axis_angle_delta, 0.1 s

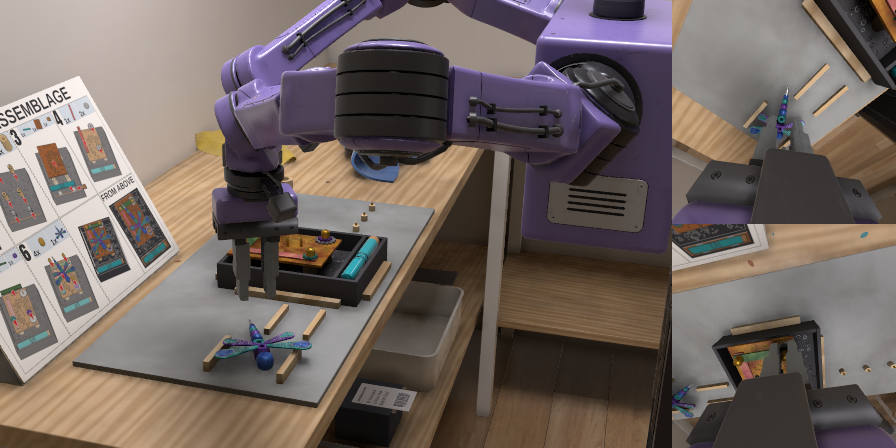R 530 9 74, 0 0 -100, 1 -100 0, 12. L 430 259 88, 0 0 -100, -85 -53 0, 22. Base. Camera 11 1278 597, 28 -89 -36, -95 -30 1

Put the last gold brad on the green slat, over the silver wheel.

right position: 0.0 0.0 -0.4; rotation: 0.07 1.00 0.02 0.1; gripper: 0.0
left position: 0.0 0.0 0.0
base: 0.0 0.0 0.0
